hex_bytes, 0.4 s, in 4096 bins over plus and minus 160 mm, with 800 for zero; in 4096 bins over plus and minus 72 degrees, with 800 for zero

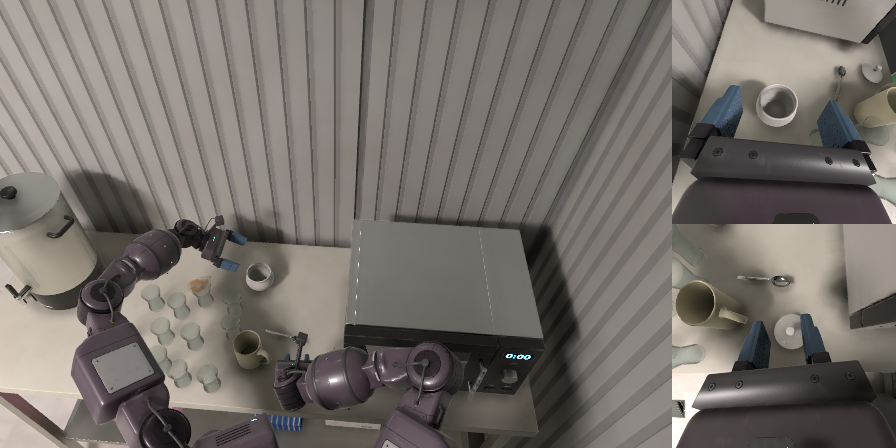R -99 1219 577, 0 68 73, 100 0 0, 40. L -304 1203 934, 89 44 -10, -11 -1 -99, 94. Camera 1362, 0 75 66, 100 0 0

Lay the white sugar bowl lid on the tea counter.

done
